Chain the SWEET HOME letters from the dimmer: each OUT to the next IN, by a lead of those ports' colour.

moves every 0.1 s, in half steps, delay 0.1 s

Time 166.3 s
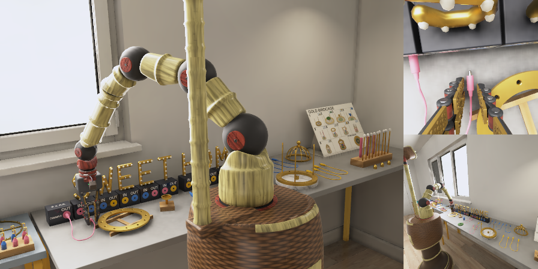C513 R391661603497600504588500548023e453513565

R503496498500500500478
hold
hold
R503496500
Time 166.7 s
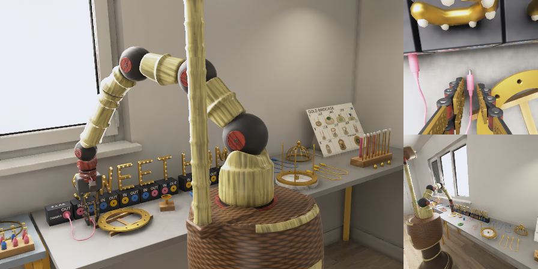C513 R391661602497600504588500548023e453513564

hold
hold
hold
hold
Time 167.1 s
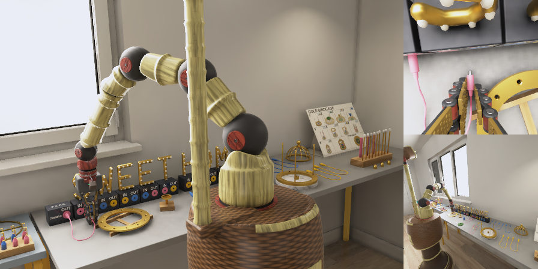C513 R392661602497600504588500548011e453513565

hold
hold
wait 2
R502504499
R502510499
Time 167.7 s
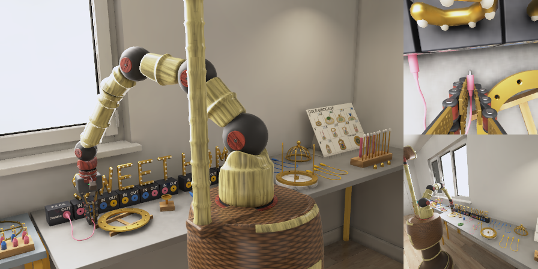C513 R392661602497600504588500548011e453513565

R502512499
hold
R503502500
R504496502
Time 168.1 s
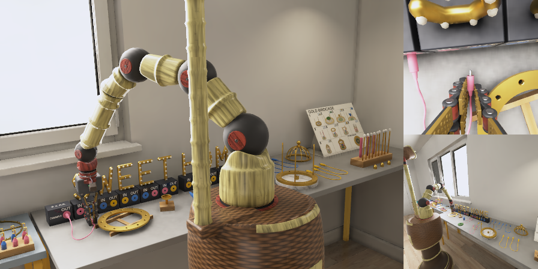C513 R391662602497600504588500548011e453514565

hold
R503496500
hold
hold
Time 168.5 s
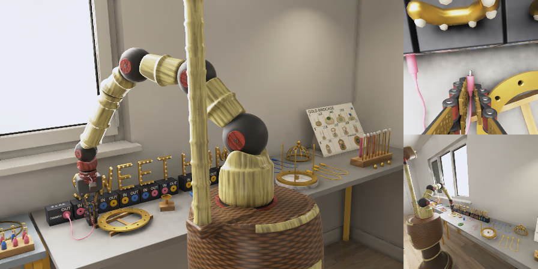C513 R391662603497600504588500548010e453514565

hold
hold
R503496498
hold
hold
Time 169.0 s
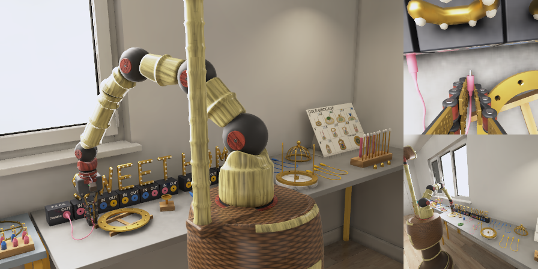C513 R392662602497600504588500548010e453513565

hold
R502482499
R497466500
R480460503500496500500
R464468505500490500500
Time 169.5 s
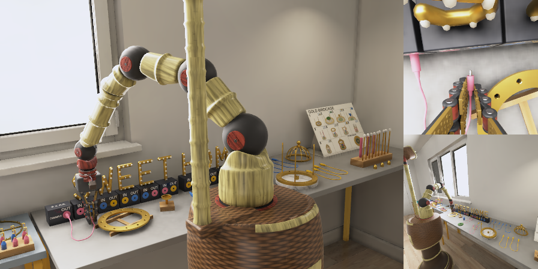C513 R391659602497600504588500548010e454511564

R459480512500490500500
R468492515500492500500
R486496511
hold
